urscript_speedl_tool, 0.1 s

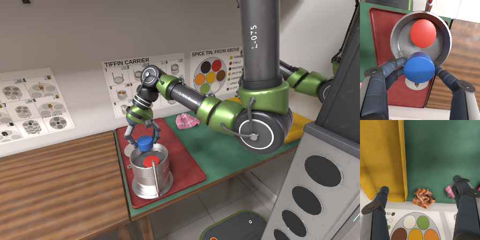R 354 336 858, -7 98 16, -84 3 -55, 126, tips 0 -75 146, 12 74 147, -12 74 147. L -148 381 505, 0 100 0, -89 0 -46, 52, tips 0 34 145, 12 -34 147, -12 -35 147. Base. Camera 570, -2 50 87, 100 4 0

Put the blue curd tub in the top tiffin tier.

speedl(in_tool([0.000, 0.000, 0.000, 0.00, 0.00, 0.00]), a=5) # right
rq_move(0) # right
set_thumb([0.000, 0.000, 0.000]) # right
set_index([0.000, 0.000, 0.000]) # right
set_middle([0.000, 0.000, 0.000]) # right
speedl(in_tool([0.000, -0.009, 0.029, -0.01, 0.01, 0.17]), a=5) # left
rq_move(181) # left
set_thumb([0.000, 0.000, 0.000]) # left
set_index([0.000, 0.000, 0.000]) # left
set_middle([0.000, 0.000, 0.000]) # left
set_base([0.000, 0.000, 0.00])
